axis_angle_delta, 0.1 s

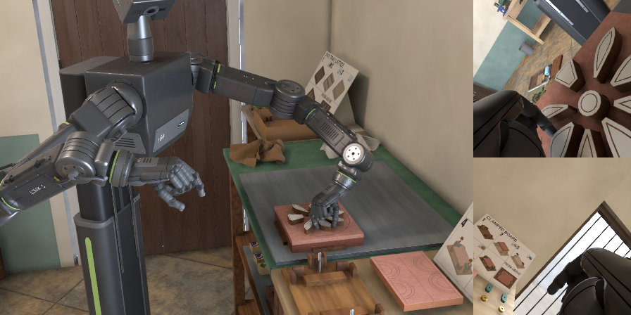R 390 -451 368, 54 20 -82, 77 28 57, 19, tips 12 17 104, 13 62 105, 5 36 62, -8 34 55, -18 33 50. L 528 73 63, 11 -17 -98, 84 55 0, 21, tips 12 -16 105, 13 -62 105, 5 -37 59, -9 -34 51, -18 -33 47. Base. Camera 803 -1265 811, -34 86 -38, 93 35 -3

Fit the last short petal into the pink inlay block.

right position: 0.0 0.0 0.0; gripper: 1.9; thumb: 0.0 0.0 0.0; index: 0.0 0.0 0.0; middle: 0.0 0.0 0.0; ring: 0.0 0.0 0.0; little: 0.0 0.0 0.0
left position: 0.1 0.3 3.2; rotation: 0.08 0.26 0.96 2.1; gripper: 2.0; thumb: 0.0 -0.1 0.0; index: 0.0 0.0 0.0; middle: 0.0 0.0 0.4; ring: 0.0 0.0 0.2; little: 0.0 -0.1 0.2
base: 0.0 0.0 0.0
